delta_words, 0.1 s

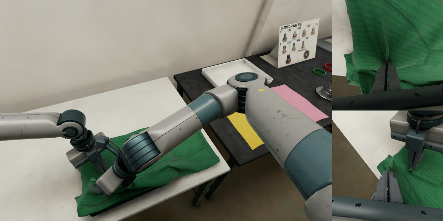R -208 551 164, -59 81 -6, 41 36 84, 3. L -239 643 249, 17 97 -18, 74 0 67, 4. Base. Head 0 48. Camera 736, 0 75 67, 100 0 0

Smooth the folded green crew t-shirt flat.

R right 0 tipaway 0 close 2 L right 7 down 1 near 8 tipnear 1 ccw 3 tipright 1 close 1 B500500500
